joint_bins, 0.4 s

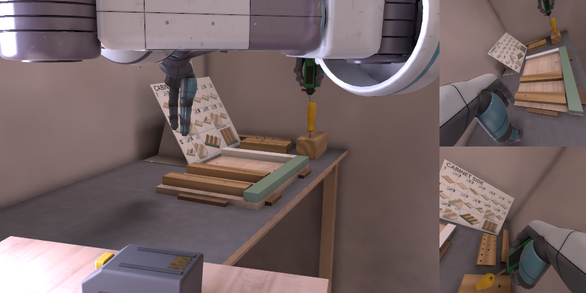R joints 140 63 -122 96 82 -46 30, 809 -407 1116, 5 -1 -100, 99 14 5, 35, tips 7 28 151, 30 79 154, 7 88 155. L joints 113 84 -91 138 68 -58 37, 532 278 1065, 0 0 -100, -91 40 0, 60, tips 21 -18 154, 29 -98 155, 6 -98 154. Torso joints 484. Base. Camera -450 855 1259, 80 -56 -21, -57 -82 0

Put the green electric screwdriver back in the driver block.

118 132 124 120 123 139 126 43 128 128 128 128 128 128 128 128 128 128 128 128 128 128 128 128 127 128 128 128 128 128 128 128 128 128 129 128 128 128
